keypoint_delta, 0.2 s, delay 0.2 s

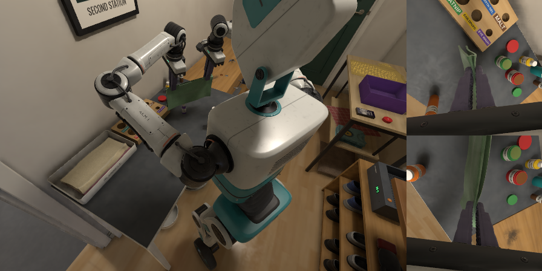R 42 505 838, -12 97 20, -51 -24 83, 7. L -120 504 739, -13 97 20, -51 -24 83, 7. Base. Camera 728, 4 75 66, 100 -5 0

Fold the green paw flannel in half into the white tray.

R499500499498499505503501497 L499500497502501498497499506 B500500567
